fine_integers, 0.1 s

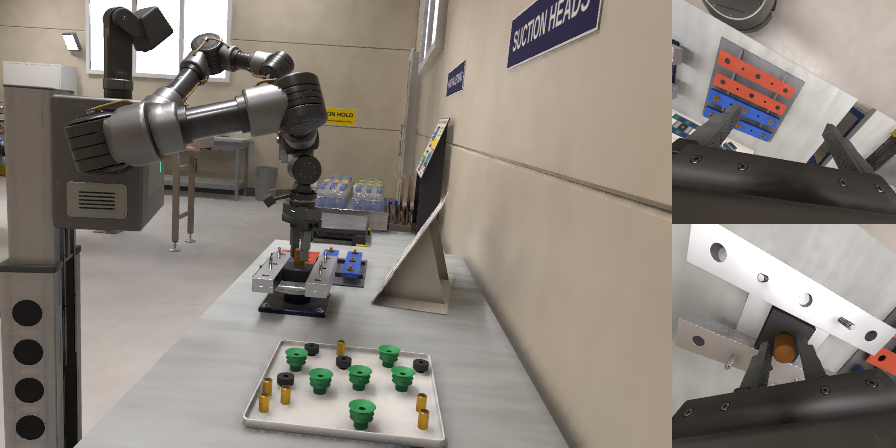R 480 -30 125, 0 0 -100, -44 90 0, 34. L 462 433 325, 0 0 -100, 0 100 0, 110. Base. Camera 328 -1397 450, 17 97 -18, 98 -16 7
48034,-3026,12520,-7030,30591,68,3449,46234,43277,32500,-3,-31413,10,11000,0,0,0

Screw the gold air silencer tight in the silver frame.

48038,-3026,12505,-10321,29651,70,3449,46245,43263,32507,-3,-31414,5,11000,3,0,-1
